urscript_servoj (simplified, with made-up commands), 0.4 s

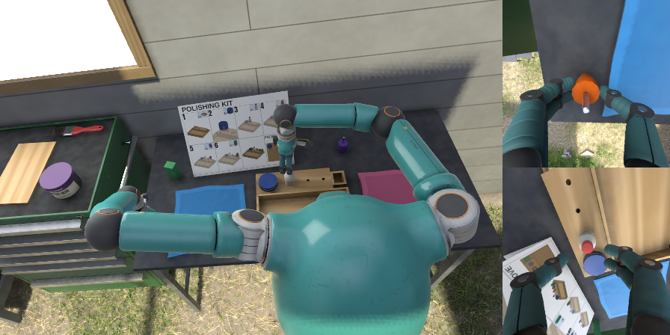R joints 99 14 -68 82 87 -96 -78, 400 115 161, -1 -2 -100, -96 26 1, 53, tips 0 -35 145, 12 35 147, -12 35 147. L joints 66 119 -101 102 -68 46 -104, 231 619 52, 0 -1 -100, 0 -100 1, 33, tips 0 26 146, 12 -23 147, -12 -25 147. Torso joints 471. Base. Camera -321 149 1141, 59 8 -81, -2 -99 -12
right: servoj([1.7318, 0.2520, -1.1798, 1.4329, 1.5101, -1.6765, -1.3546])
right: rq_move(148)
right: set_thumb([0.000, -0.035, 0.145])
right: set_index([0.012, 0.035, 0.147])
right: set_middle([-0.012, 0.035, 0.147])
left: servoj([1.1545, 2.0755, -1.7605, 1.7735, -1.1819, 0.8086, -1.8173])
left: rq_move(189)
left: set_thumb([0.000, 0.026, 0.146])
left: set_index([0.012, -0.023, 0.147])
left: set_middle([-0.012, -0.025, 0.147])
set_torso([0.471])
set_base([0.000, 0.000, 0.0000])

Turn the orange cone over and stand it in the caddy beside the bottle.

right: servoj([1.7380, 0.2524, -1.1744, 1.4314, 1.5162, -1.6830, -1.3544])
right: rq_move(147)
right: set_thumb([0.000, -0.036, 0.145])
left: rq_move(223)
left: set_thumb([0.000, 0.018, 0.143])
left: set_index([0.012, -0.019, 0.146])
left: set_middle([-0.012, -0.019, 0.145])
set_base([0.000, 0.000, 0.0002])
